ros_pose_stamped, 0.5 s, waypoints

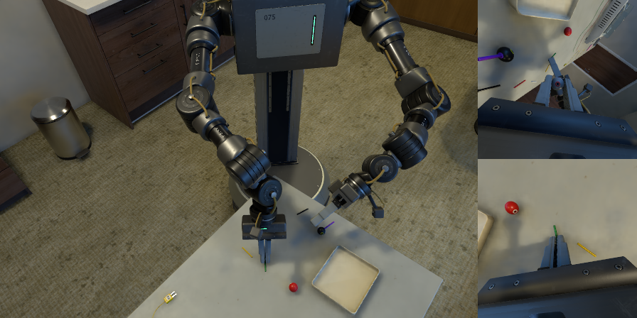R 746 -144 15, 44 -3 -90, -7 -100 0, 3. L 697 -6 99, 40 -80 -44, 50 -21 84, 22. Camera 1158 -176 868, -67 -2 -74, 5 100 -7
right_pose: {position: {x: 0.7464, y: -0.1441, z: 0.0153}, orientation: {x: 0.974, y: -0.032, z: 0.225, w: 0.006}}
right_gripper: {position: 0.0028}
left_pose: {position: {x: 0.6972, y: -0.0056, z: 0.0991}, orientation: {x: 0.778, y: 0.340, z: 0.025, w: 0.527}}
left_gripper: {position: 0.0219}

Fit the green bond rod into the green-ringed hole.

right_pose: {position: {x: 0.7324, y: -0.1305, z: 0.0669}, orientation: {x: 0.978, y: -0.073, z: 0.166, w: -0.108}}
right_gripper: {position: 0.0000}
left_pose: {position: {x: 0.6974, y: -0.0057, z: 0.0988}, orientation: {x: 0.778, y: 0.340, z: 0.024, w: 0.527}}
left_gripper: {position: 0.0000}
